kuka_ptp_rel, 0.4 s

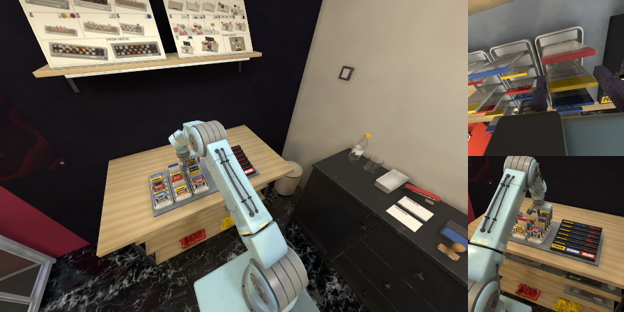R joints -5 54 8 72 -25 52 2, 719 94 113, 17 -1 -99, 0 -100 1, 68. Torso joints 583. Base. Camera 15 146 739, 67 -35 -65, -46 -89 0

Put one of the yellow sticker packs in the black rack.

PTP_REL {A1 0.08, A2 -0.81, A3 0.04, A4 -0.17, A5 -0.10, A6 1.13, A7 -0.60}
GRIP(54.7)
